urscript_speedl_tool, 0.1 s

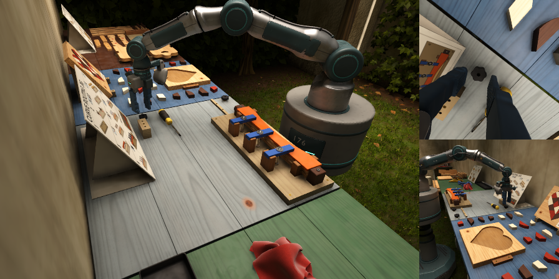R -256 539 1005, 1 100 1, 69 -1 72, 44. Base. Camera 597, 2 58 82, 100 -3 0

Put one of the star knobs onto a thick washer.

speedl(in_tool([-0.007, -0.003, -0.001, 0.00, 0.00, 0.00]), a=5)
rq_move(131)
set_base([0.000, 0.000, 0.00])
